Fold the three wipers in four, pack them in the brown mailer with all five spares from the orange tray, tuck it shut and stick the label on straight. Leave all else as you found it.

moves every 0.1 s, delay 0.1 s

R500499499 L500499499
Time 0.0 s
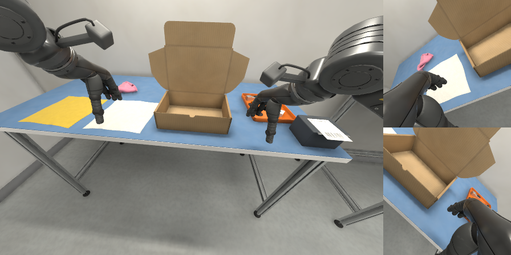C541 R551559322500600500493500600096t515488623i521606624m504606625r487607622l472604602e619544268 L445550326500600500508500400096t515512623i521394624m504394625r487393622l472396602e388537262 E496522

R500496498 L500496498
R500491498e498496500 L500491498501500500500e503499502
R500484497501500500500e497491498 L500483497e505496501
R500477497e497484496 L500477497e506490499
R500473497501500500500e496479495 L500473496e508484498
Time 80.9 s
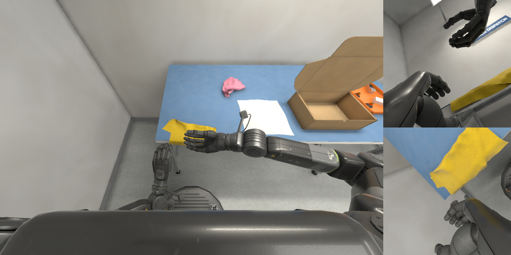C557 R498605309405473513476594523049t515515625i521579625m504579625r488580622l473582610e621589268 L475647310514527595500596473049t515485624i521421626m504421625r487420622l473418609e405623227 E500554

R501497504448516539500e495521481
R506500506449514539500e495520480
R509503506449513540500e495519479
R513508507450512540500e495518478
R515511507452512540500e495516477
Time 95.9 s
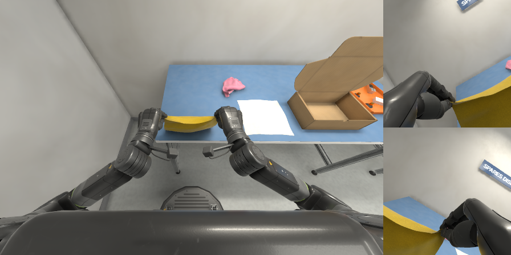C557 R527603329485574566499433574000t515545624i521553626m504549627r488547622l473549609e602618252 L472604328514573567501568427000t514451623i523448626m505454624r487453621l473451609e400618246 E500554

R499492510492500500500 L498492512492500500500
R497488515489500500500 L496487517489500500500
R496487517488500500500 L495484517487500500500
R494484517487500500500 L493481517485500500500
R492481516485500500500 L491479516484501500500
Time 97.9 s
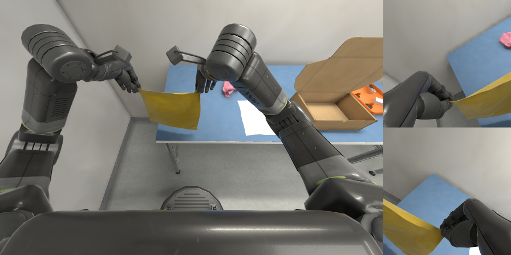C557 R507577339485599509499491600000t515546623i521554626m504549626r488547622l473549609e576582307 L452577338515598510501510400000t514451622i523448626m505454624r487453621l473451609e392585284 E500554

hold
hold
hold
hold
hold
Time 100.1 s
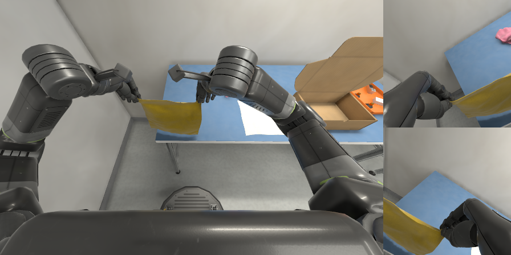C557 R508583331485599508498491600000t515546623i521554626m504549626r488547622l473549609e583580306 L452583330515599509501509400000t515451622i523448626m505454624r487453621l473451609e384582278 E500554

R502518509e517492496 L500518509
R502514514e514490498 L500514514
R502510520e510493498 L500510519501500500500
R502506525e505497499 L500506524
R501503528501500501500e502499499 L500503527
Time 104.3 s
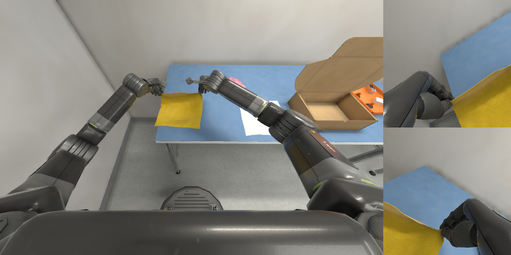C557 R513625390485597519499481598000t515546623i521554626m504549626r488547622l473549609e580586303 L457625384515597519501519402000t514451622i523448626m505454624r487453621l473451609e407599287 E500554

hold
hold
hold
R498499499 L498499501501499500500
R495499499 L495499502
R492499499 L492499503
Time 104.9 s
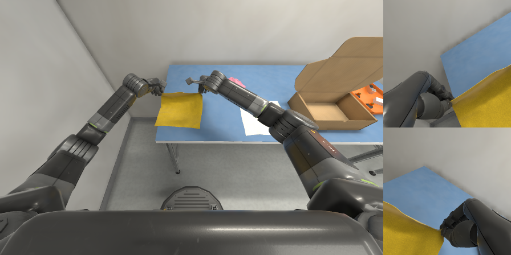C557 R513624390485597520499480598000t515546623i521554626m504549626r488547622l473549609e580587303 L457625385515597520501520402000t514451622i523448626m505454624r487453621l473451609e407599287 E500554

R492499499 L491498504
R491499499 L490498505
R491499500 L491499505
R492499500 L492499504
R494499499 L494499503
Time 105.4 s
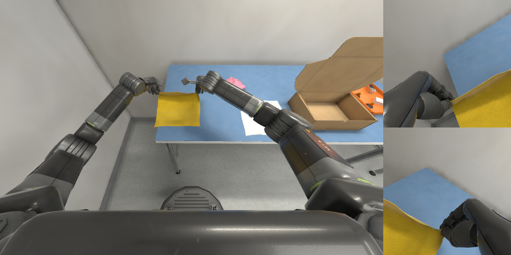C557 R509625390485597520499480598000t515546623i521554626m504549626r488547622l473549609e576587304 L453625387515597520502520402000t514451622i523448626m505454624r487453621l473451609e406598287 E500554

L496498502
R499499499
hold
hold
hold
R501494496501500501500 L501495495501500500500
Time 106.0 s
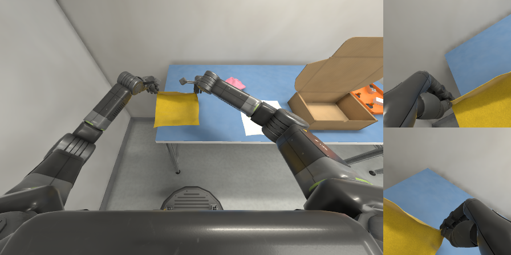C557 R507625391485597520499480598000t515546623i521554626m504549626r488547622l473549609e574587305 L451624389515597520502520402000t514451622i523448626m505454624r487453621l473451609e406598287 E500554

R501490492 L501491491502500500500
R501487488502500501500 L501487488
R501486487502500500500 L501487487502501500500
R502486486503500500500 L502486485503501500500
R501487486503500500500e511498498 L501488484503500500500
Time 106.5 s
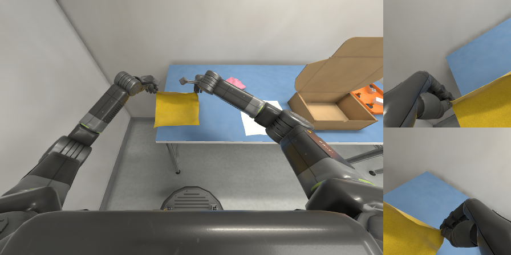C557 R507620387485596522499477597000t515546623i521554626m504549626r488547622l473549609e578587304 L451620384515596523501523403000t514451622i523448626m505454624r487453621l473451609e403598285 E500554

R501490484504500500500 L501489483503500500500
R501491482504499500500 L502491482504500500500
R501494480504499500500 L501494480505500501500e488502486
R501497480505500500500 L502497478505500500500
R501501478506500500500 L501501478506500500500
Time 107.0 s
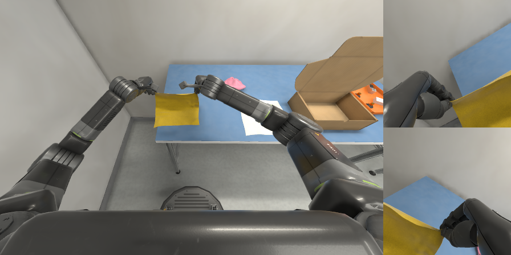C557 R507616379484595528499472596000t515546623i521553626m504549626r488547622l473549609e583588302 L451616377515595529501529404000t514451622i523448626m505454624r487453621l473451609e398599279 E500554

R501504477507500500500 L501504477507500500500
R501508476508500500500 L501507476508500500500
R501510476509500500500 L501509475509500500500
R502511476510500500500e510515485 L501511475509500500500
R501511476509500500500e509514485 L501511476509501500500
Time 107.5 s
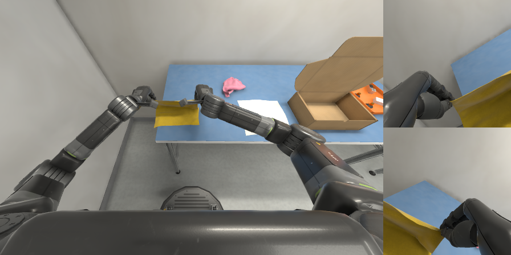C557 R507618369484590540499460591000t515546623i521553626m504548626r488547622l473549609e588595296 L452619366514590540501541409000t514451622i523448626m505454624r487453621l473451609e393604267 E500554

R501512478509500500500e507514485 L501512478509500500500
R500513479508500501500 L501513480509500500500
R501515481508500501500 L501515480508500500500
R501516482508500500500 L501515482508500500500
R501516484508500500500 L501516483507500500500
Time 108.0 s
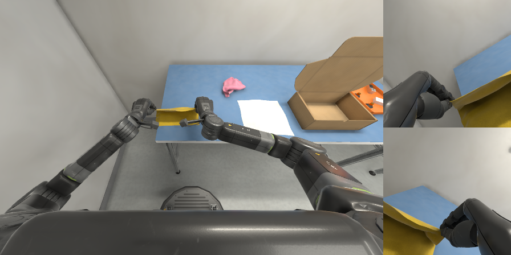C557 R508625359484583554499445584000t515546623i521553626m504548626r488547622l473549609e591602288 L452625356514583554501555416000t514451622i523448626m505454624r487453621l473451609e392610252 E500554

R500516485507500500500 L501517485506500500500
R500516486505500500500 L501516487505500500500
R500515488504500500500 L500515489505500500500
R501514490503500500500e501506492 L500513490504500500500e506507482
R501513491503500500500e501505494 L501513491503500500500
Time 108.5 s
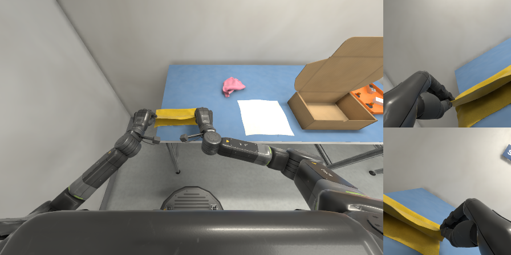C557 R508633352484577562499437578000t515546623i521553626m504548626r488547622l473549609e592608281 L452633349514577562501563422000t514451622i523448626m505454624r487453621l473451609e396616240 E500554

R501511493 L501511492
R500510494 L500511493501500500500
R500506496501500500500 L500506496501500500500
hold
hold
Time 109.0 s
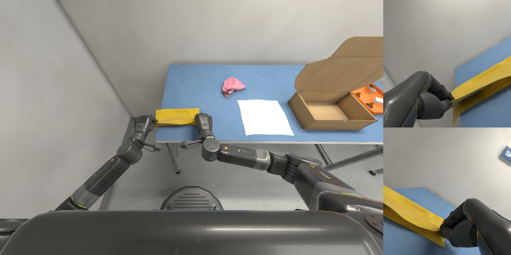C557 R508638349484575564499435576000t515546623i521553626m504548626r488547622l473549609e592611279 L452638346514575564501565424000t514451622i523448626m505454624r487453621l473451609e398618233 E500554

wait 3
R501499501 L500499502
R501499502
hold
hold
R500500500
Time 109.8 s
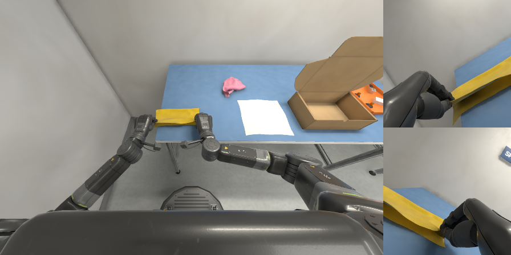C557 R508638350484575564499435576000t515546623i521553626m504548626r488547622l473549609e592611279 L452638347514575564501565424000t514451622i523448626m505454624r487453621l473451609e398619234 E500554

hold
Rt505533480i498477489m501489493r500501500l499502501 Lt506469481i496523488m500508495r500498501l499498500
Rt502515492i499492497m500500497r499508500l499507501 Lt503488493i498508497m500498499r500492501l499493500
Rt500491500i500507500m500511499r500512500l499513501 Lt501511501i499494499m499486501r500484501l499487500
Rt499482502i500508499m500515500r500515500l499514500 Lt500520502i499488500m499488501r500489500l500486500
Rt499480502i500510498m500515500r500511500l501510500 Lt500524503i499486500m499490501r501492499l500492500
Rt500488501i500507499m500508500r500506500l501506499 Lt500519502i498491499m500491501r501495499l501494500
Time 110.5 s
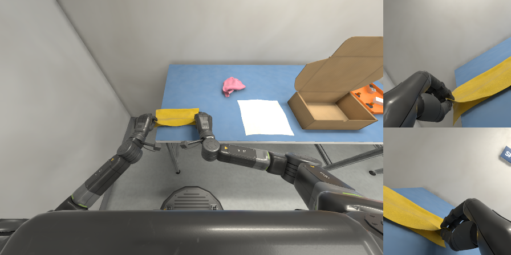C557 R508638350484575564499435576003t515540623i521559626m504558625r487559622l471561610e592611279 L452638347514575564501565424000t515457622i522442626m504445624r487440622l472439609e398619234 E500554

Rt500497500i500503500m500502500 Lt500505500i499498499r500496500
Rm500499500 Lt500499500
R501499498 L500499498t500497500i500502500
R502499495 L499499496
R504499491 L497499492
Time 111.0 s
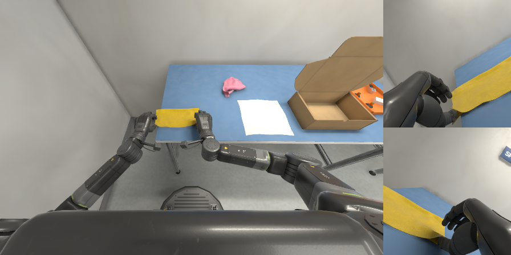C557 R508638350484575564499435576021t515529624i521565625m504565625r487565622l472567609e592611278 L452638347514575564501565424021t515472624i521435625m504436625r487435622l473434609e398619233 E500554

R505498488 L496498488
R506496484 L495496483
R507493481 L495492480
R508488478e512496493 L493488478
R509482477 L492482477
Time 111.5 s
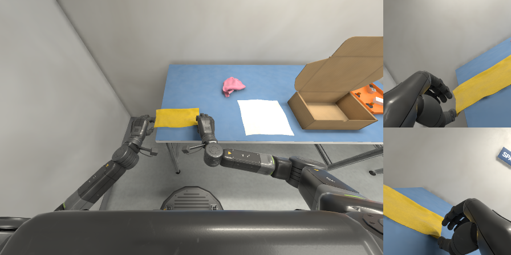C557 R510636343484575564499435576021t515529624i521565625m504565625r487565622l472567609e595611275 L450636340514575564501565424020t515471624i521436625m504436625r487435622l473434609e396616227 E500554

R508483482 L494483482
R504491490 L497490490
L500497498
hold
hold
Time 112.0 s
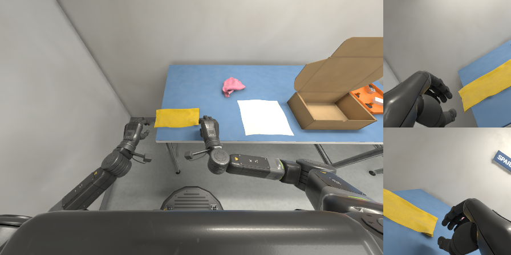C557 R513631336484575564499435576021t515529624i521565625m504565625r487565622l472567609e599610273 L447631333514575564501565424020t515471624i521436625m504436625r487435622l473434609e391612222 E500554

hold
hold
B504501500
B517503500
B532505500
B542506500
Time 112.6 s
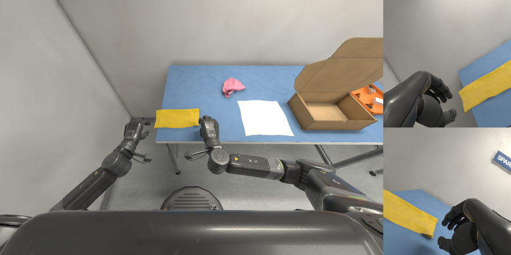C557 R512631337484575564499435576021t515529624i521565625m504565625r487565622l472567609e599610275 L447631334514575565501565424020t515471624i521436625m504436625r487435622l473434609e391612224 E500554

B541506500
B530505500
R501497495
hold
hold
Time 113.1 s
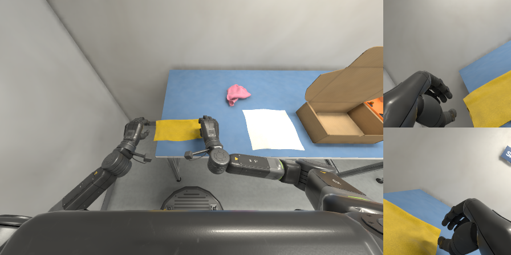C557 R513632335484576563499436577021t515529624i521565625m504565625r487565622l472567609e599610270 L447632332514576564501564423020t515471624i521436625m504436625r487435622l473434609e392612218 E500554

hold
hold
hold
hold
hold
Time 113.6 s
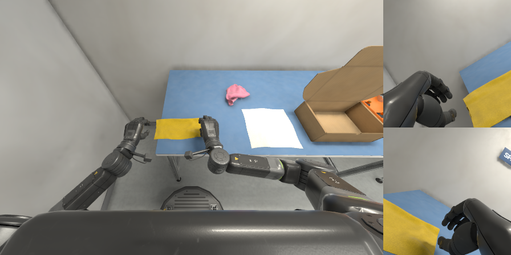C557 R513631336484575564499435576021t515529624i521565625m504565625r487565622l472567609e599610273 L447631333514575564501565424020t515471624i521436625m504436625r487435622l473434609e391612222 E500554

hold
hold
hold
R503497500498500500500 L497500501501504501500t500504500i500495500m500495500r500495500l500495500
R506494499496500500500 L494500501501507502500t500510500i500490500m500490500r500490500l500489500
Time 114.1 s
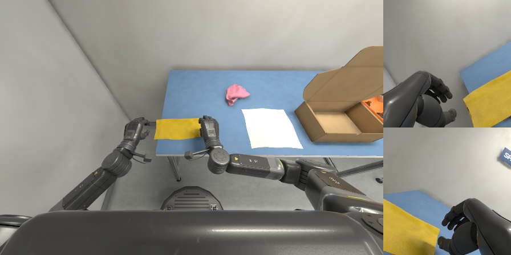C557 R513631336484575564499435576021t515529624i521565625m504565625r487565622l472567609e599610273 L447631333514575564501565424020t515471624i521436625m504436625r487435622l473434609e391612222 E500554

R509491499495500500500 L491500500502510502500t500514500i500486500m500486500r500486500l500487500
R509491499494500500500 L491499500502512502500l500490500
R511490499493500500500 L490500500503513502500
R511490498492500500500 L490500501504514502500
R513489498492500500500 L490501501504515501500
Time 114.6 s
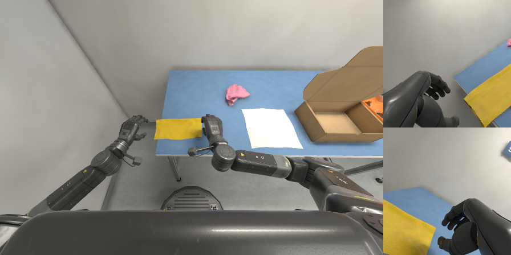C557 R516628335484580558499441581021t515529624i521565625m504565625r487565622l472567609e603607274 L444631333522574564487567427048t515484624i521422625m504421625r487421622l473419610e384604221 E500554

R513489497492500500500 L491501501504516501500
R515488498492500500500 L491501501505516501500
R515488498491500500500 L493501501505517500500
R516488499491500500500 L494502501505517500500
R516488499491500499500e513482504 L496502501506517500500
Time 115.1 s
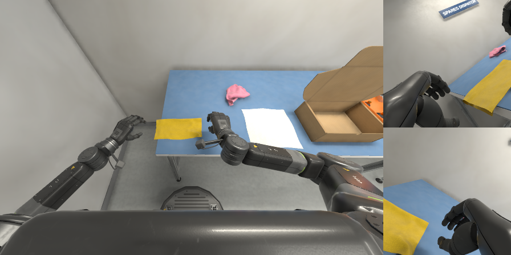C557 R523622334484588545499454589021t515529624i521565625m504565625r487565622l472567609e609601275 L440632333538569561466572439050t515486624i521421625m504421625r487420622l473419610e382602220 E500554

R516488499492500499500e513481504 L498503501506517499500
R517489499492501500500 L500504502506517498500
R517490499491501500500 L500506503506517497500e510514519
R517490499491500499500 L501508504506517496500
R517490499492500499500 L502511504506516495500
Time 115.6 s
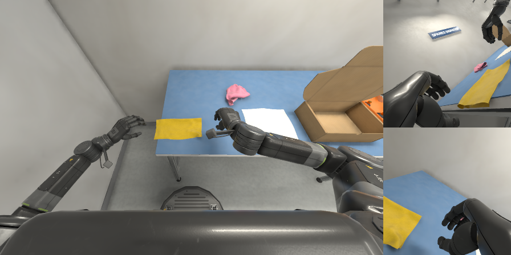C557 R531617332485594532499468595021t515529624i521565625m504565625r487565622l472567609e615592276 L439633334557562554453578459050t515486624i521421625m504421625r487420622l473419610e385606226 E500554

R517490499493500499500 L503512505506516495500
R517491500493500499500 L505513506506515494500
R516492500493500499500 L505513506505515493500
R516492500494500498500 L506513506505514493500
R515493500494500498500 L506513506505513493500
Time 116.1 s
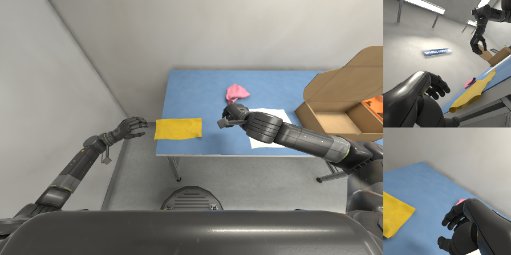C557 R539613331487597520499480598021t515529624i521565625m504565625r487565622l472567609e621584274 L441639335575550543453586481050t515486624i521421625m504421625r487420622l473419610e392613241 E500554

R514493500495501498500 L507513506504512494500
R512494500495501499500 L507513505503511494500
R511495499496500499500 L507511505503510495500
R510495500497500499500 L507509504503509495500
R506496499498500500500
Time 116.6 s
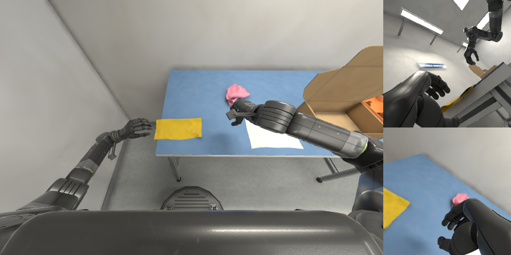C557 R545610331489599511499488599021t515529624i521565625m504565625r487565622l472567609e624579272 L444645337588538529461592496050t515486624i521421625m504421625r487420622l473419610e402616259 E500554

L502502501501502499500
hold
hold
hold
R500500500
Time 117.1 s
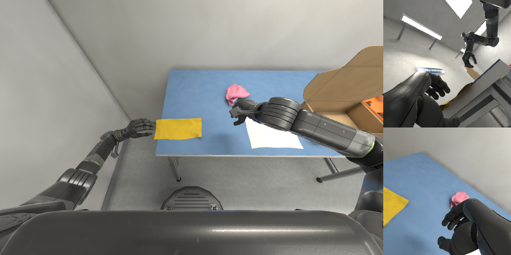C557 R547610331489599510499490600021t515529624i521565625m504565625r487565622l472567609e625578272 L446647338590535526464593500050t515486624i521421625m504421625r487420622l473419610e406616265 E500554

hold
L500499499
hold
L499499499
hold
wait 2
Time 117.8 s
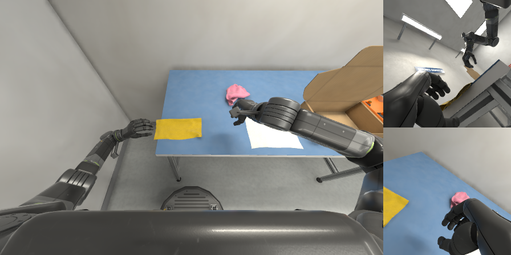C557 R547610331489599510499490600021t515529624i521565625m504565625r487565622l472567609e625578272 L445647338590535526464593500050t515486624i521421625m504421625r487420622l473419610e405616265 E500554

L503499500
L506499500
L509499499
L510499500
L511498500
L511498501
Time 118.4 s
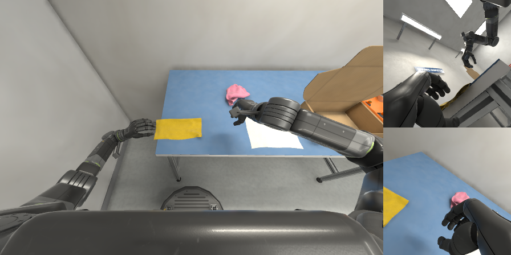C557 R547610331489599510499490600021t515529624i521565625m504565625r487565622l472567609e625578272 L448647338590535526464593500050t515486624i521421625m504421625r487420622l473419610e406616264 E500554

L511497501
L512497501
L513496502
L512495502
L508493502
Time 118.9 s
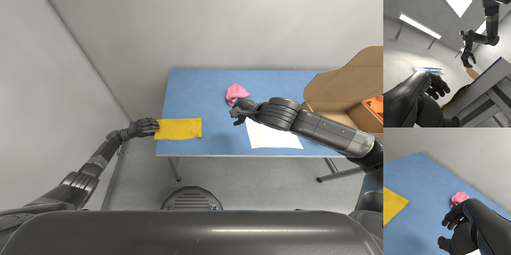C557 R547610331489599510499490600021t515529624i521565625m504565625r487565622l472567609e625578272 L454646339590535526464593500050t515486624i521421625m504421625r487420622l473419610e407618263 E500554

L504491500
L501489500
L499489499
L498490499
L498492500
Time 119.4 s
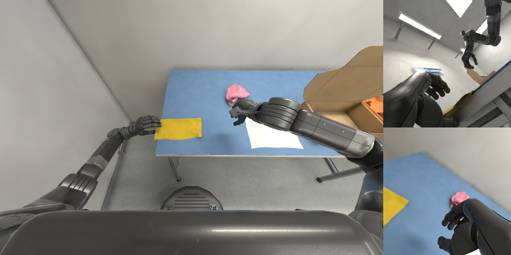C557 R547610331489599510499490600021t515529624i521565625m504565625r487565622l472567609e625578272 L456642339590535526464593500050t515486624i521421625m504421625r487420622l473419610e406618261 E500554

hold
hold
hold
Lt500497500i500503500m500503500r500503500l500501500
L500500499t500494500i500505500m500505500r500505500l500503500
Lr500505500
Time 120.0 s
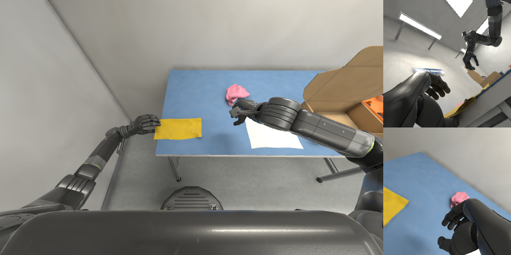C557 R547610331489599510499490600021t515529624i521565625m504565625r487565622l472567609e625578272 L456640339590535526464593500047t515484624i521422625m504422625r487422622l473419610e405617260 E500554

L500501499t500496500i500505500m500505500r500505500l500503500
L499501500t500496500i500505500m500505500r500505500l500503500
Li500505500m500505500r500505500l500503500
L500500500t500496500i500505500m500505500r500505500l500503500
L500500499t500496500i500505500m500505500r500505500l500504500
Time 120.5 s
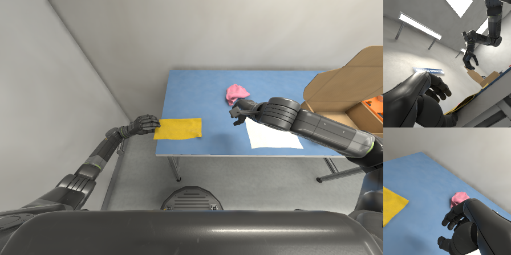C557 R547610331489599510499490600021t515529624i521565625m504565625r487565622l472567609e625578272 L456640339590535526464593500032t515478624i521430625m504430625r487430622l472424610e405617261 E500554

L500501499t500496500i500505500m500505500r500505500l500504500
Lt500496500i500505500m500505500r500505500l500504500
L499501500t500496500i500505500m500505500r500505500l500504500
Lt500496500i500505500m500505500r500505500l500505500
Lt500496500i500505500m500505500r500506500l500505500
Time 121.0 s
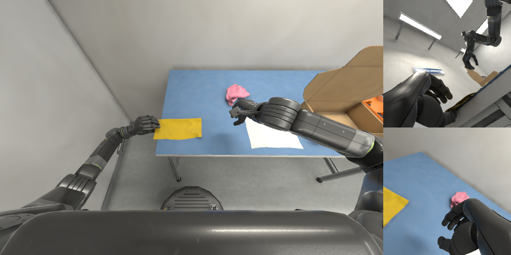C557 R547610331489599510499490600021t515529624i521565625m504565625r487565622l472567609e625578272 L455641339590535526464593500020t515472624i521437625m504438625r487437622l472430610e405617261 E500554

L500500500t500496500i500505500m500505500r500506500l500506500
L500501500t500496500i500505500m500505500r500506500l500506500
Lt500495500i500505500m500505500r500506500l500506500
L499501499t500495500i500506500m500505500r500506500l500506500
Lt500495500i500506500m500505500r500506500l500506500
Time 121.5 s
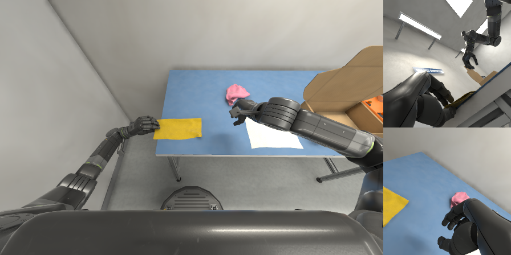C557 R547610331489599510499490600021t515529624i521565625m504565625r487565622l472567609e625578272 L455642339590535526464593500006t515466624i521445626m504445625r487446622l472439610e406617261 E500554

L499501499t500495500i500506499m500505500r500505500l500506500
Lt500495500i500505499m500505500l501506499
L500500500t500496499i500503499m500502499l501507499
Lt502480493i499512496m500506497
Lt504465483i498520491m501510494
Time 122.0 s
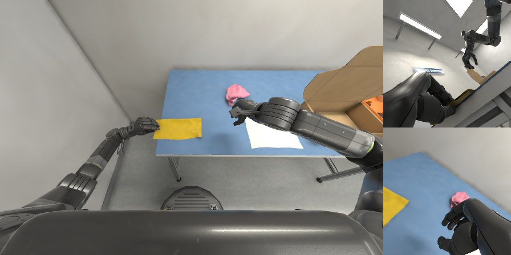C557 R547610331489599510499490600021t515529624i521565625m504565625r487565622l472567609e625578272 L455642339590535526464593500000t515464626i521450626m504450627r487453622l472449609e406617261 E500554

Lt506455474i497526486m501514492
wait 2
Li497526486
hold
R502499499 L501496500499501502500
R505498499 L503489500499501506500
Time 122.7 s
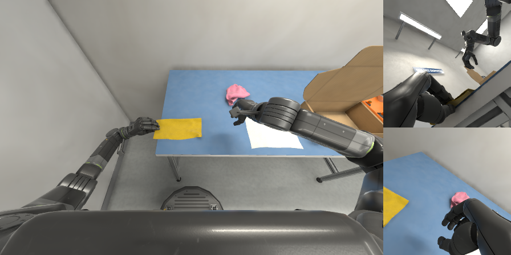C557 R547610331489599510499490600021t515529624i521565625m504565625r487565622l472567609e625578272 L455642339590535526464593500000t515462625i521450626m505450626r487453622l473451609e406617261 E500554

R508497498 L505483501500500509500
R510497497 L506480500500500510500
R513497496 L508478500500500512500t505459478i497524488m500513493
R514497497 L509475501500500513500t504466484i497520491m500510495
R516496497 L511473501500500513500t502474489i498516493m499508496
